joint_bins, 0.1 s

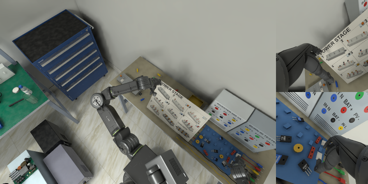R joints 94 78 -114 120 45 -53 67, 478 -335 42, -1 0 -100, 99 -11 -1, 26, tips 14 13 91, 13 66 92, 6 36 62, -8 34 55, -18 33 50. L joints 145 78 -116 119 89 -81 40, 448 330 313, 0 0 -100, -100 0 0, 81, tips 13 10 103, 18 -89 104, 3 -90 105, -11 -90 102, -24 -88 86. Torso joints 679. Base. Camera 44 30 1211, 30 36 -88, 69 -73 -7

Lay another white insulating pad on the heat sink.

127 127 129 127 128 128 131 82 128 128 128 128 128 128 128 128 128 128 128 128 128 128 128 128 128 128 128 128 128 128 255 128 128 128 128 128 128 128 128 128 128 128 128 128 128 128 128 128 128 128
